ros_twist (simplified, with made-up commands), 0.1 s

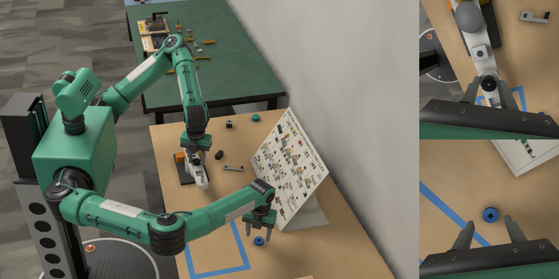R 705 -180 42, 0 1 -100, 96 -27 0, 60. L 471 80 161, 0 2 -100, 98 -20 -1, 38. Base. Camera 607 -1343 1325, -5 80 -60, 100 5 -1

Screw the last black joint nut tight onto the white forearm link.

right_twist: {linear: {x: 0.000, y: 0.000, z: 0.000}, angular: {x: 0.00, y: 0.00, z: 0.00}}
right_gripper: {position: 0.060}
left_twist: {linear: {x: 0.000, y: 0.000, z: 0.000}, angular: {x: 0.00, y: 0.00, z: 0.00}}
left_gripper: {position: 0.000}
cmd_vel: {linear: {x: 0.000, y: 0.000}, angular: {z: 0.00}}
